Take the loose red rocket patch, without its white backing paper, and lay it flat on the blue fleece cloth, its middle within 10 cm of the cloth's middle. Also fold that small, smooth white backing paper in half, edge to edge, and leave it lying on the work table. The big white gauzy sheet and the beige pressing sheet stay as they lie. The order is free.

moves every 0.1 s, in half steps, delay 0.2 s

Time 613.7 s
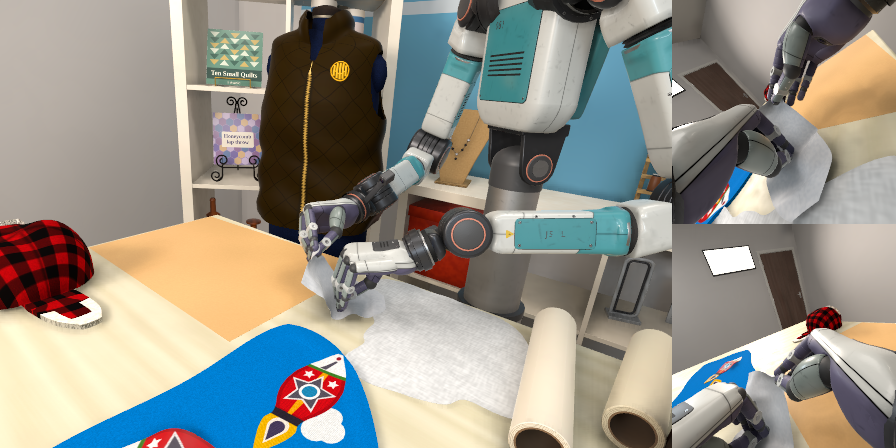C519 R498567402494548413403476494000t514547621i521553621m503549624r487548620l472550606e566539514 L510584392460591503591540498000t514452621i521449620m504453623r487452620l472450606e630534377

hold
R507492501 L502500504
R513484505 L501500508499500503500
R516482508 L502500510500498504500
R516482508 L503502507
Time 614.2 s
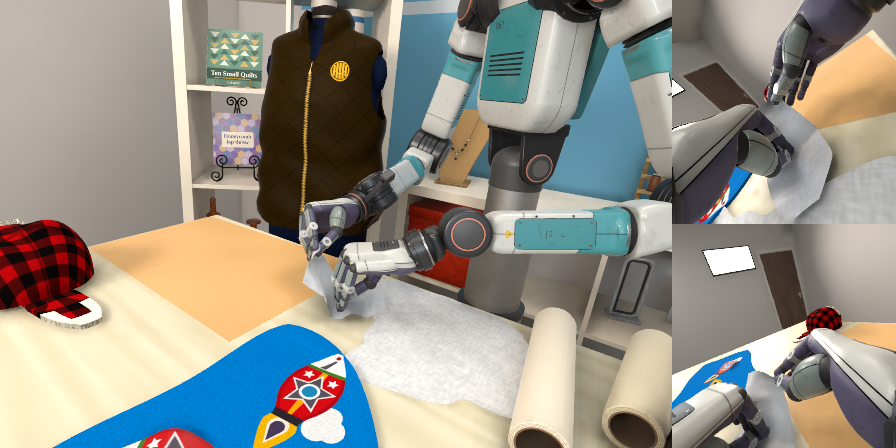C519 R499566402494548413403476494000t514547621i521553621m503549624r487548620l472550606e566539516 L510584392459591503591541498000t514452621i521449620m504453623r487452620l472450606e631534378

R515482505 L502502504499500503500
R512482504 L501502502499500503500
R509488505 L500500500501500502500
L500502500
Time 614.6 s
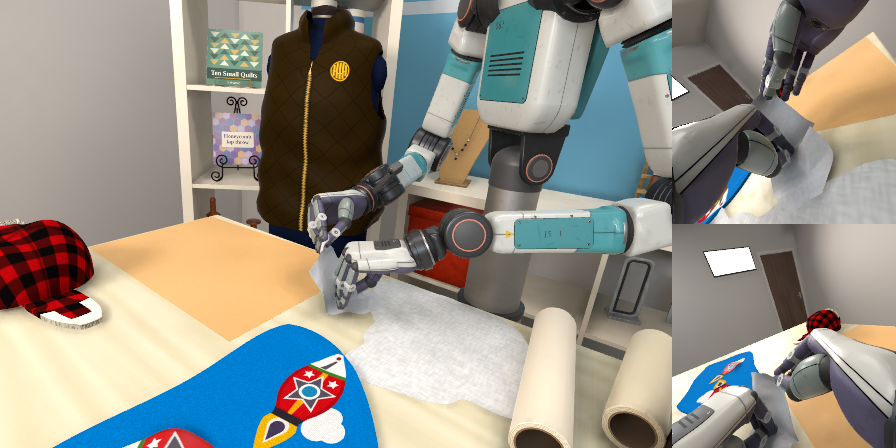C519 R503562403494549413403476494000t514546621i521553621m503549624r487548620l472550606e567538519 L510584393457590502590543499000t514452621i521449620m504453623r487452620l472450606e632534381

L502506499
L502510499
L502510499
hold
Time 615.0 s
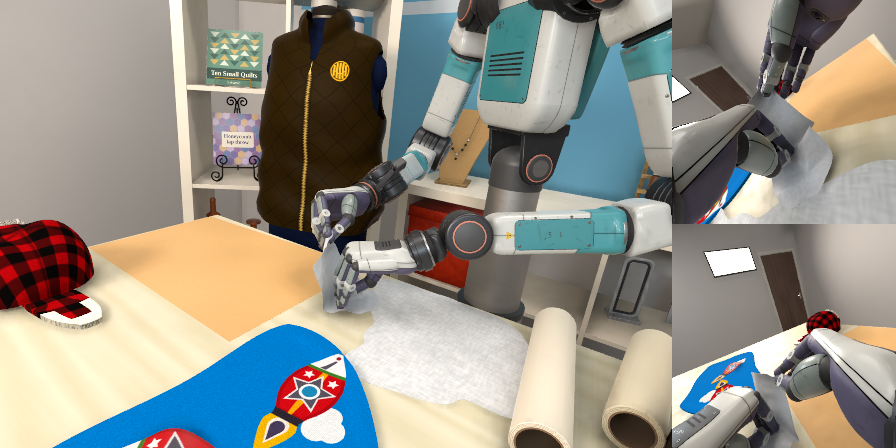C519 R503562404494549413403476493000t514546621i521553621m503549624r487548620l472550606e568538519 L510584394456590502590544499000t514452621i521448620m504453623r487452620l472450606e632534381

hold
R481502501503500497500e472494505
R464508502504502494500e451490503
R460516503505504491500
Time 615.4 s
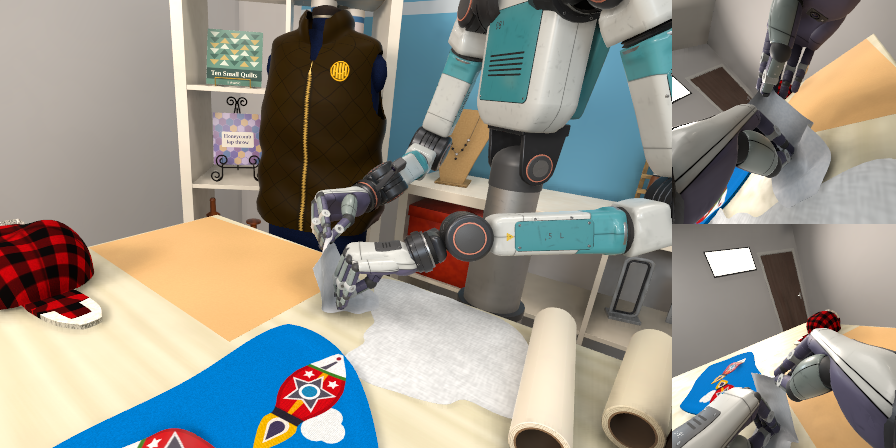C519 R502562404494549413403477493000t514546621i521553621m503549624r487548620l472550606e565538519 L510584394456590503590544499000t514451620i522448620m504453623r487452620l472450606e632534381

R465518504505504491500
R467520503506502493500
R468524500507502497500
R470528500506502498500
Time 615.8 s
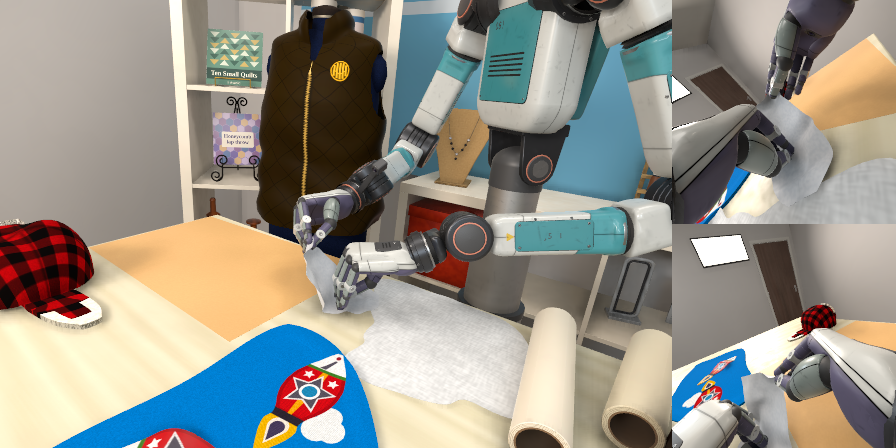C519 R495566404495552415402482495000t514546621i521553621m503549624r487548620l472550606e558536519 L510584394456590502590544499000t514452620i521448620m504453623r487452620l472450606e632535381

R474530500506502498500
R475532502507504497500
R478534500507504497500 L500506500
R487522499 L502498504
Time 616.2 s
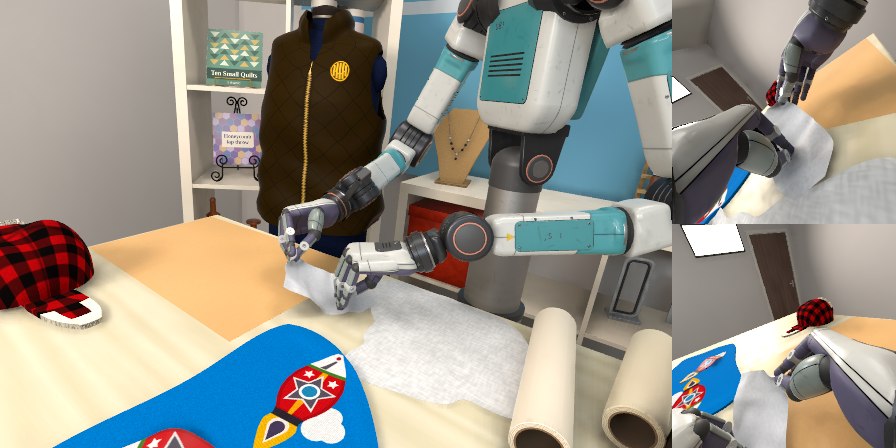C519 R488573404495557418401485496000t514546621i521553621m503549624r487548620l472550606e553535515 L510584394456590502590544499000t514452620i521448620m504453623r487452620l472450606e632535381

L501490508
L501488517
L500492526
L501498528
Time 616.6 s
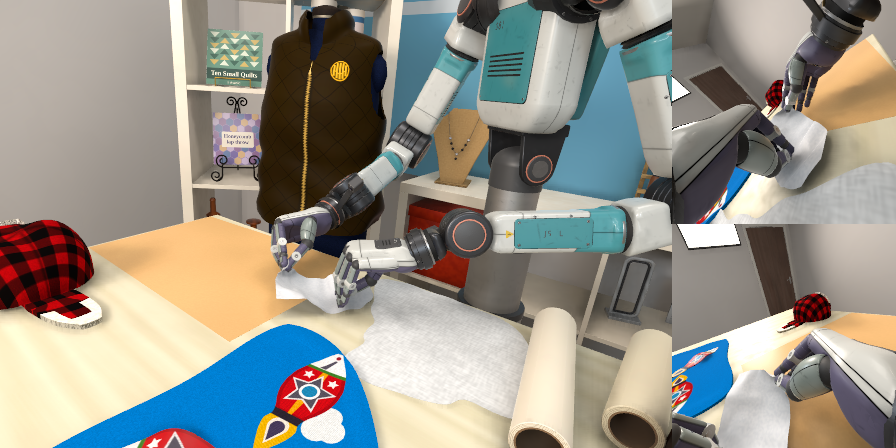C519 R486576404494558419401485496000t514547621i521553621m503549624r487548620l472550606e553536513 L510583396456590502590544499000t514452620i521448620m504453623r487452620l472450606e632535382

L502500525
L501508517
L500516506
L501512502
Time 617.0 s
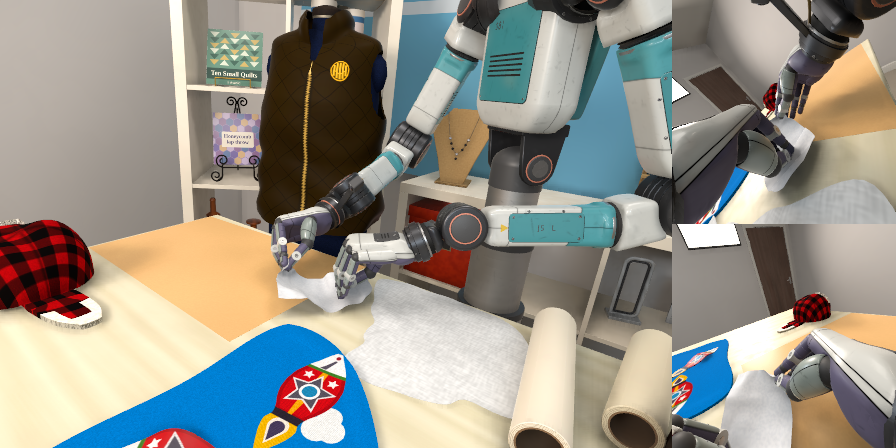C519 R486576404494558419401485497000t514547621i521553621m503549624r487548620l472550606e553536513 L510583401456590502590544499000t514452620i521448620m504453623r487452620l472450606e632535388

hold
hold
L500478500
L497446499
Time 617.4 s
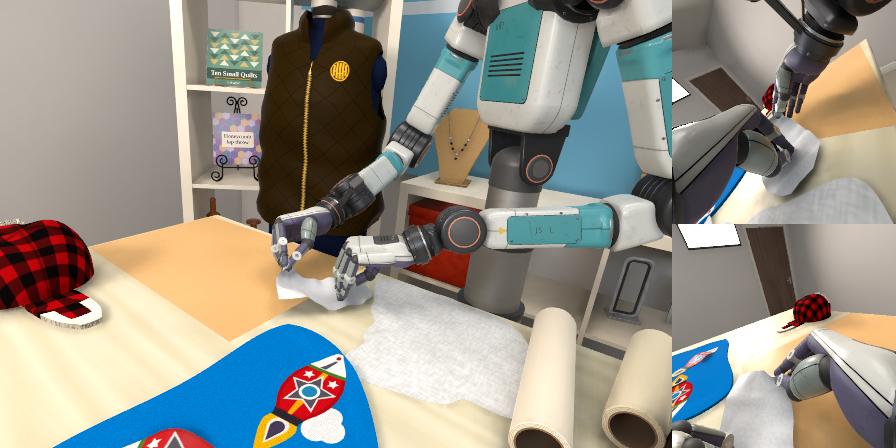C519 R486576404494558419401485497000t514547621i521553621m503549624r487548620l472550606e553536513 L510584401456590502590544499000t514452620i521448620m504453623r487452620l472450606e632535388

L500420494500504494500
L506414489499508487500
L511422485499508487500
R504498498 L514440481499508487500
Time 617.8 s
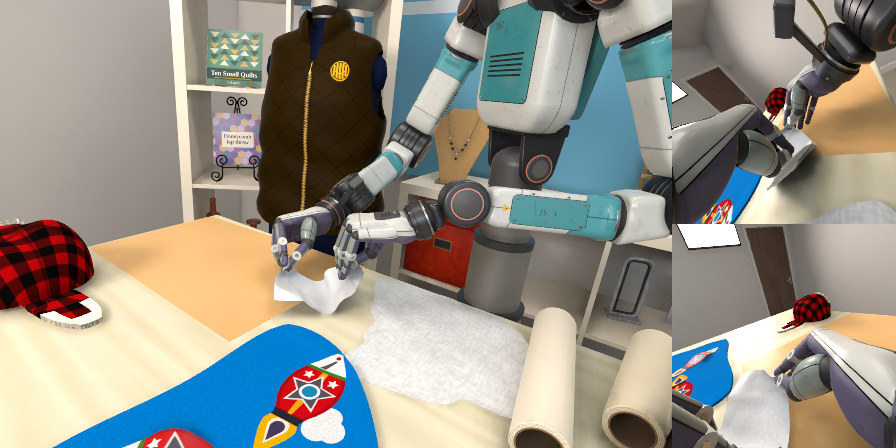C519 R486576404494558419401485497000t514547621i521553621m503549624r487548620l472550606e553536513 L511569400461592503592539496000t514452620i521448620m504453623r487453620l472450606e632534380

R516494496499508498500 L514466481500506489500
R527488493498516496500e542516487 L513488479499504492500
R541486490498520496500e555520482 L514500477500504494500
R547488489498518496500 L514502477500504494500t501505501i500499500m500495500r500496500l500497501
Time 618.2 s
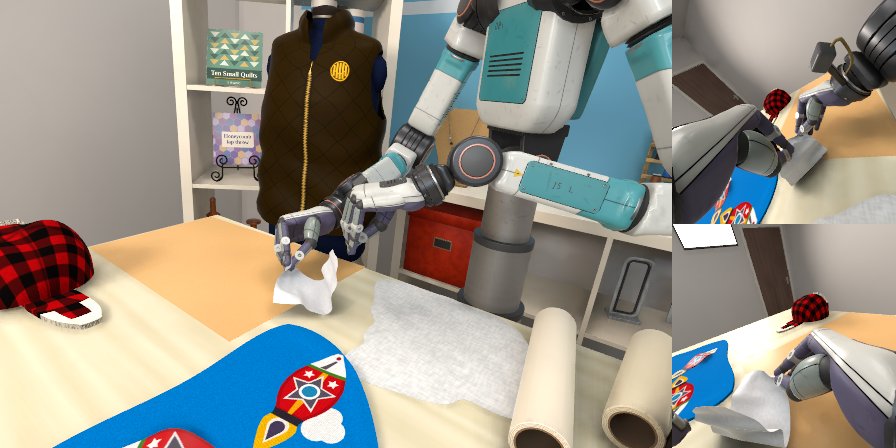C519 R489575403490558419401487502000t514547621i521553621m503549624r487548620l472550606e557538512 L514561395468595504594532492000t514452620i521448620m504453623r487453620l472450606e631532369

R544496491499516498500 L514502475499504492500
R539502490497514499500 L514502475499504492500t500501499i500501499m500497500
R537512491497514499500 L514504471500504494500t501487493i500509497m500502499
R533516491499512498500 L512504471500504494500t502484492i499510496m500508498r500504500l500503499
